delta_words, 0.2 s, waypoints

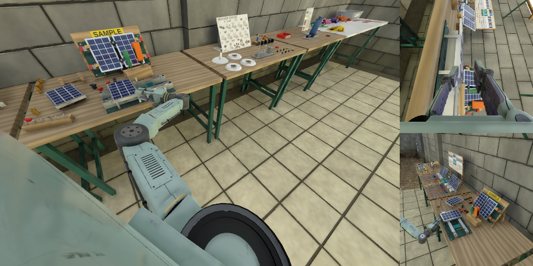R -326 415 651, -96 0 26, 0 -100 -1, 33. Base. Head 29 49. Camera 1342, 0 75 66, 100 0 0

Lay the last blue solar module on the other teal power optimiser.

R left 9 up 49 away 7 tipnear 3 cw 14 tipright 6 open 3 B500500500 E499500
